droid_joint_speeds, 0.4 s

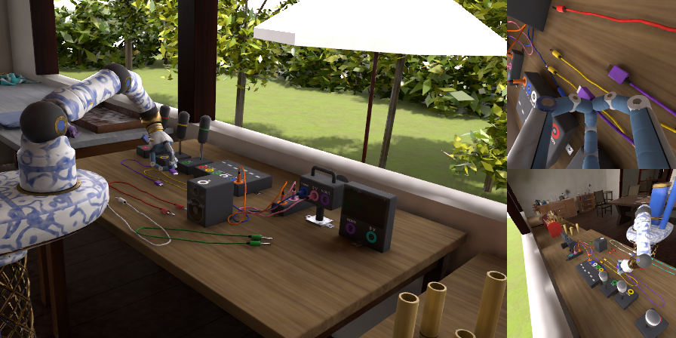R joints -27 71 13 54 -43 87 -36, 566 174 807, -4 -65 -76, 6 76 -65, 1, tips 0 -6 131, 9 4 133, -9 4 133. Torso joints 515. Base. Camera -425 -1255 1376, 67 68 -31, 72 -69 5

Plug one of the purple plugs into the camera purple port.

[0.20, -0.49, 0.13, 0.53, -0.11, -0.11, -0.15, 1.00, 0.000, 0.000, 0.000, 0.000, 0.000, 0.000, 0.003, -0.001, -0.002, -0.002, 0.000, 0.000, 0.000]
